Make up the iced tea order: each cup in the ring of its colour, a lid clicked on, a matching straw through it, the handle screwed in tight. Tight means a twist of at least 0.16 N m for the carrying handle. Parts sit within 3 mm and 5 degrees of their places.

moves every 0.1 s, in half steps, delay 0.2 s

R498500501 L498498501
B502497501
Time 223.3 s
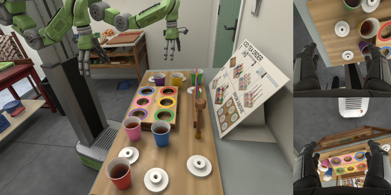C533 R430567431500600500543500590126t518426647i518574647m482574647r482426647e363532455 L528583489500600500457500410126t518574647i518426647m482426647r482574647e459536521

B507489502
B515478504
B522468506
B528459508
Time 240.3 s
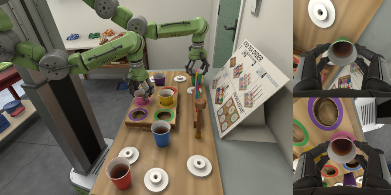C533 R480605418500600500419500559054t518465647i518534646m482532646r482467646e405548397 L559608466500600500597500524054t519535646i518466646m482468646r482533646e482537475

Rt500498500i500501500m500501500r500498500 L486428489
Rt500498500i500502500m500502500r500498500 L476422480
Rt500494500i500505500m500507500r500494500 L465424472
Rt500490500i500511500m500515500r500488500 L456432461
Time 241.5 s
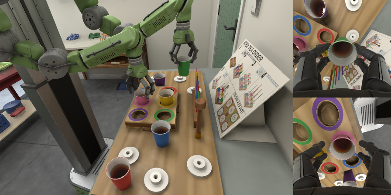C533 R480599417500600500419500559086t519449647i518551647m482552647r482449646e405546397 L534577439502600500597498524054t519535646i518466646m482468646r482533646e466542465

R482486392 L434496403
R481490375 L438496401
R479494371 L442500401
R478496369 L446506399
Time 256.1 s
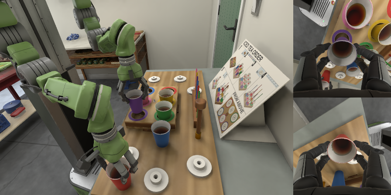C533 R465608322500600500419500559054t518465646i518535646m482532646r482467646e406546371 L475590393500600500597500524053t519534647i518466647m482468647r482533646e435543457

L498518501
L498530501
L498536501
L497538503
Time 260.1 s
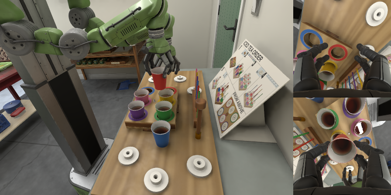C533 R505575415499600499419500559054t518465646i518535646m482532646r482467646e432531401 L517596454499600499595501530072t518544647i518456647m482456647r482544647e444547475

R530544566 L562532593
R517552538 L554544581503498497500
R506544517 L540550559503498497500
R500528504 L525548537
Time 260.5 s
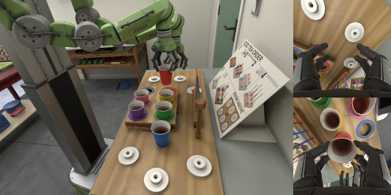C533 R513583434499600499419500559054t518465646i518535646m482532646r482467646e441528410 L531601475499600499595502531072t518544647i518456647m482456647r482544647e455547480

R497512497 L510538517
L502524505
L498512501
R497498499 L499502498
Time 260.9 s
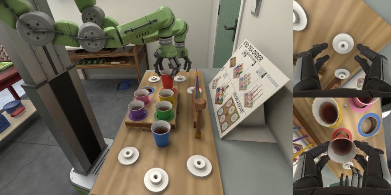C533 R514590437500600500419500559054t518465646i518535646m482532646r482467646e441530411 L538611485499600499595501532072t518544647i518456647m482456647r482544647e460547483

hold
hold
hold
L497498499500498500500
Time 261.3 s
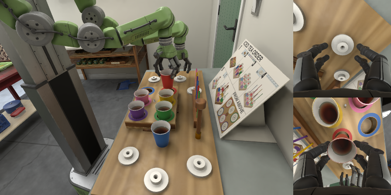C533 R514590437500600500419500559054t518465646i518535646m482532646r482467646e441530411 L538613485500600500595500532072t518544647i518456647m482456647r482544647e460547483

hold
hold
hold
hold
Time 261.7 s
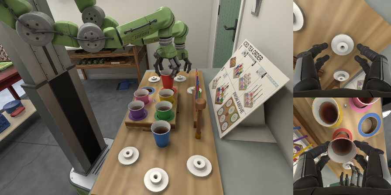C533 R514590437500600500419500559054t518465646i518535646m482532646r482467646e441530411 L538613485500600500594500533072t518544647i518456647m482456647r482544647e460547483

R497498497 L497496497
R495498494 L498496495
hold
hold
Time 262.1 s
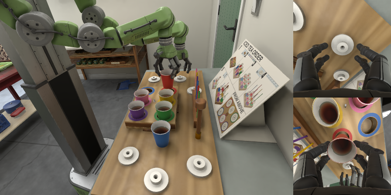C533 R514590437500600500419500559054t518465646i518535646m482532646r482467646e441530411 L538613485500600500594500533072t518544647i518456647m482456647r482544647e460547483

hold
R496508500 L497508499t500498500i500502500m500502500r500498500
R496518502 L497520499t500493500i500507500m500507500r500493500
R496528502 L496528502t500488500i500512500m500512500r500488500
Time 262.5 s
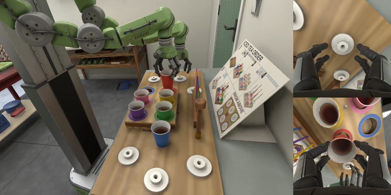C533 R514590436500600500419500559054t518465646i518535646m482532646r482467646e441531411 L538613484500600500594500533072t518544647i518456647m482456647r482544647e460547483

R496532502500500500500 L498528501t500488500i500512500m500512500r500488500
R496538500 L497524499t500488500i500512500m500512500r500488500
R497536499 L497516499t500498500i500503500m500503500r500497500
R495532498 L497508497t500494498i500509498m500509498r500491498
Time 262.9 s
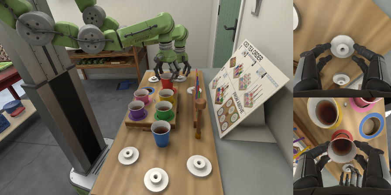C533 R514596437500600500419500559054t518465646i518535646m482532646r482467646e441532411 L538618484499600500594501533051t518533647i518466647m482466647r482534647e461548483

R496524500 L497502499t500496500i500504500m500504500r500496500
R497518499 Lt500497499i500504499m500504499r500496499
R497510499 Lt500494499i500508498m500508498r500492498
R497508497 Lt500499500i500501500m500501500r500499500
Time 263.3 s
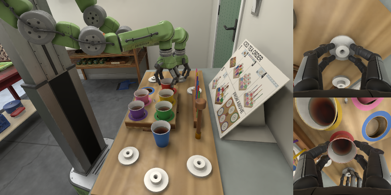C533 R514603437499600500419500559054t518465646i518535646m482532646r482467646e441533411 L538621484500600500594500533035t518526646i518475646m482475646r482525646e461548483

Lt500498500i500503500m500503500r500498500
Lt500502502i500497502m500497502r500503502
Lt500501501
hold
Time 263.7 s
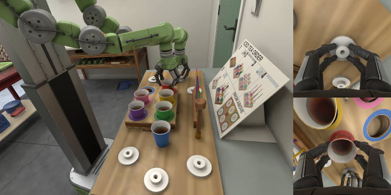C533 R514604437500600500419500559054t518465646i518535646m482532646r482467646e442533411 L538621485500600500594500533028t518523646i518478646m482478646r482522645e461548483

R494506496 Li500499500r500501500
Lm500499500
R495504498
R496504500
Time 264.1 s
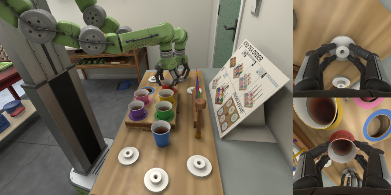C533 R514604437500600500419500559054t518465646i518535646m482532646r482467646e442533411 L538621484500600500594500533031t518524647i518477647m482477647r482524647e461548483

R496504502 Lm500499500
R496506500
Lm500499500
hold
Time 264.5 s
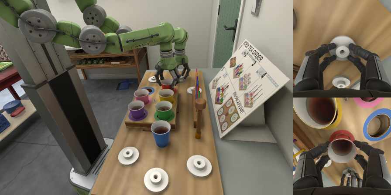C533 R514604437500600500419500559054t518465646i518535646m482532646r482467646e442532412 L538621484500600500594500533031t518524647i518476647m482477647r482524646e461548483

hold
R494496496
R494488496
R496486500
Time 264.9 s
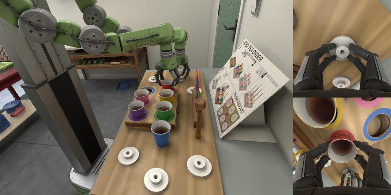C533 R515604438500600500419500559054t518465646i518535646m482532646r482467646e442532412 L538621484500600500594500533031t518524647i518476647m482476647r482524646e461548483

R498486501
R496490500
hold
hold
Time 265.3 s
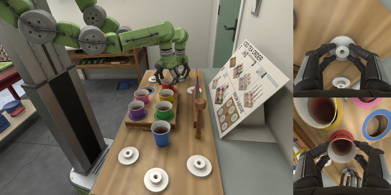C533 R514603437500600500419500559054t518465646i518535646m482532646r482467646e441533411 L538621484500600500594500533031t518524647i518476647m482476647r482524646e461548483

hold
R500500500
R499504503
R499506503t500510498i499486498m499485496r499515496
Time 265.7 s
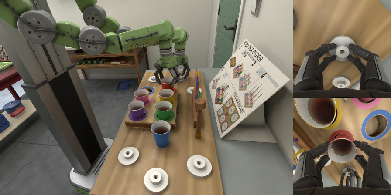C533 R514602437500600500419500559054t518465646i518535646m482532646r482467646e441533411 L538621484500600500594500533031t518524647i518476647m482476647r482524646e461548483

R498508501
R497506499
R495506498
R495504498 Lm500501500
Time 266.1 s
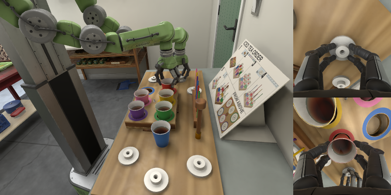C533 R515604438500600500419500559054t518465646i518535646m482532646r482467646e442532412 L538621484500600500594500533031t518524647i518476647m482476647r482524646e461548483

R494502496
hold
hold
hold
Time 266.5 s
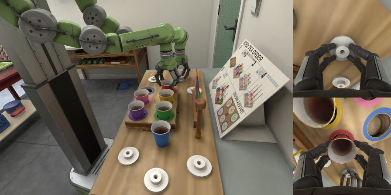C533 R514605438500600500419500559054t519465646i518535646m482532646r482468646e442533412 L538621484500600500594500533031t518524647i518476647m482476647r482524646e461548483

R497500497t500505500i500492499m500493499r500507499
Rt500499500i500499500m500500501r500500501
Ri500501500m500501500r500499500 Lm500499500
Rt500499500i500502500m500501500r500499500
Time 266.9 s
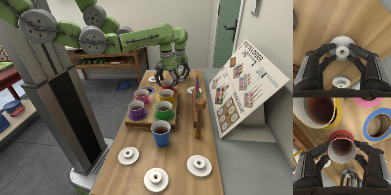C533 R514605438500600500419500559054t519465646i518535646m482532646r482467646e442533412 L538621484500600500594500533031t518524647i518476647m482477647r482524646e461548483

Rt500498500i500502500m500502500r500499500
Rt500497500i500503500m500502500r500498500
R497498499t500492500i500508500m500511500r500490500
Rt500487500i500513500m500516500r500484500
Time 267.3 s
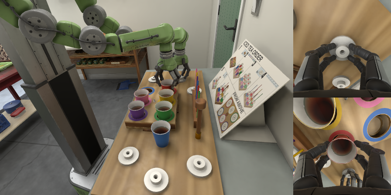C533 R514605438500600500419500559059t519462647i518537647m482534646r482465646e442533412 L538621484500600500594500533031t518524647i518476647m482476647r482524646e461548483

R497494499t500490500m500514500
R497488499
R497474499
R497462497r500499500
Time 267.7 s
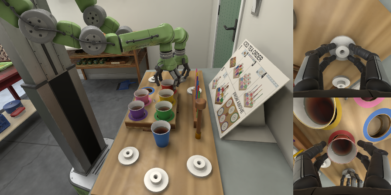C533 R514605438500600500419500559082t519451647i518548647m482548647r482452647e442533412 L538621484500600500594500533031t518524647i518476647m482476647r482524646e461548483

R493456484
R488460464
R484470430
R479480400
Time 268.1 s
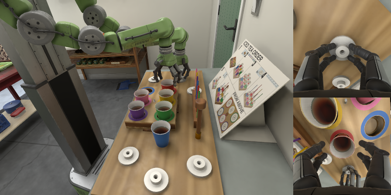C533 R514599436500600500419500559085t519449647i518551647m482551647r482449646e440533411 L538621484500600500594500533031t518524647i518476647m482476647r482524646e461548483

R475490382
R474494375
R474498374
R474500374
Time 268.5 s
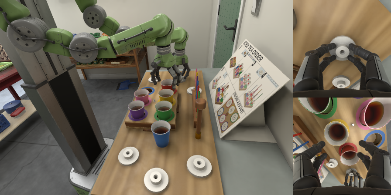C533 R510594418501600500419500559085t519449647i518551647m482551647r482449646e434537401 L538621484500600500594500533031t518524647i518476647m482476647r482524646e461548483

R474500374
R474500374
R474502374
R473504378
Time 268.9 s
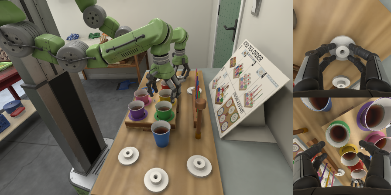C533 R505594392500600501419500559085t519449647i518551647m482551647r482449646e428541391 L538621484500600500594500533031t518524647i518476647m482476647r482524646e461548483

R477508396
R483508418
R488510448
R492510473
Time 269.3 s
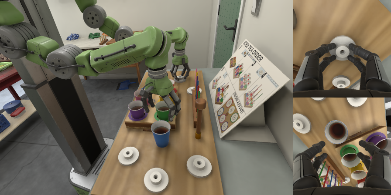C533 R501595367500600501419500559085t519449647i518551647m482551647r482449646e425541382 L538621484500600500594500533031t518524647i518476647m482476647r482524646e461548483

R495506489
hold
hold
hold
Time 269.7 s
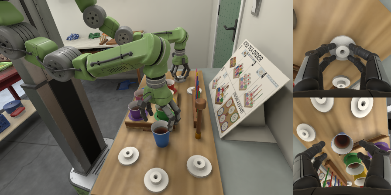C533 R499597360500600500419500559085t519449647i518551647m482551647r482449646e425542379 L538621484500600500594500533031t518524647i518476647m482476647r482524646e461548483

hold
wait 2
R498514501t500505500i500495500m500495500r500505500
R498528501
R496538502i500495500m500495500r500505500
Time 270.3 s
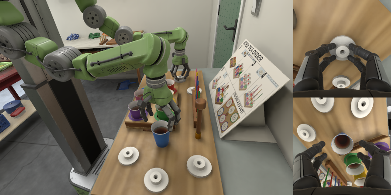C533 R499597360500600500419500559085t519449647i518551647m482551647r482449646e425542379 L538621484500600500594500533031t518524647i518476647m482476647r482524646e461548483

R496538502t500502500i500495500m500495500r500505500
R496534502i500495500m500495500r500505500
R497524499t500502500i500495500m500495500r500505500
R497512499t500503500i500495500m500495500r500505500
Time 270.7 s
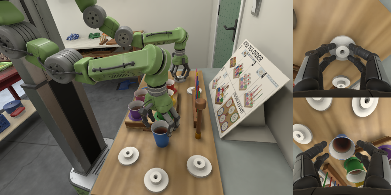C533 R499605360500600500419500559074t519454647i518544647m482544647r482455646e425544379 L538621484500600500594500533031t518524647i518476647m482476647r482524646e461548483

R497506499t500505500i500495500m500495500r500505500
Rt500505500i500495500m500495500r500505500
Rt500505500i500495500m500495500r500505500
Rt500505500i500495500m500495500r500505500
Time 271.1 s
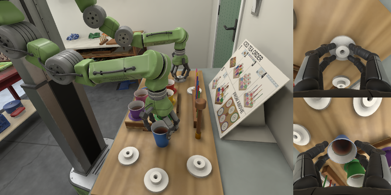C533 R499608360500600500419500559064t519459647i518538647m482538647r482461646e424545379 L538621484500600500594500533031t518524647i518476647m482476647r482524646e461548483

Rt500505500i500495500m500495500r500505500
Rt500505500i500501500m500499500r500500501
Rt500502500i500496500m500496500r500503500
Rt500505499i500489498m500490498r500510498
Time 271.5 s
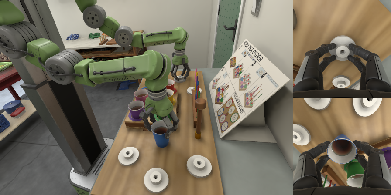C533 R499608360500600500419500559056t519464647i518535647m482535647r482465647e424545379 L538621484500600500594500533031t518524647i518476647m482476647r482524646e461548483

Rt500509498i500483496m500484496r500516496
R498496501t500510498i500483497m500483497r500516497
R498486501i500485497m500485497
R498470501
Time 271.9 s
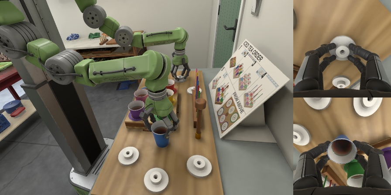C533 R499608360500600500419500559053t519465646i518533646m482533646r482466646e424545379 L538621484500600500594500533031t518524647i518476647m482476647r482524646e461548483

R496446502r500516497
R497424503
R496406511
R494396520
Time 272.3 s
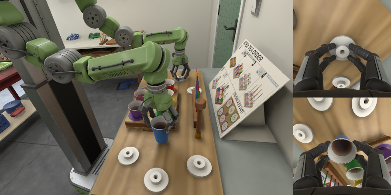C533 R499600360500600500419500559052t519465646i518533646m482533646r482466646e424544380 L538621484500600500594500533031t518524647i518476647m482476647r482524646e461548483

R491404535
R491420548
R488446560
R485468575
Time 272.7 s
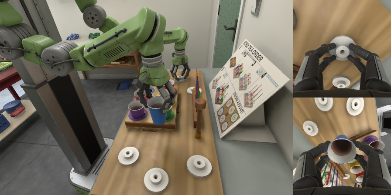C533 R498580365501600500419501559052t519465646i518533646m482533646r482466646e424538381 L538621484500600500594500533031t518524647i518476647m482476647r482524646e461548483

R481486590
R481494603e483498536
R480498610e483494536
R478498611e485494535 Le502500499
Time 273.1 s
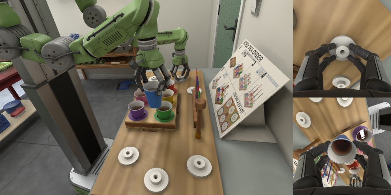C533 R495575382500600500419501559052t519465646i518533646m482533646r482466646e422535387 L538621484500600500594500533031t518524647i518476647m482476647r482524646e461548483

R478500611e488498536
R477500609e493498534
R479498608e498496534
R479500608e501498537
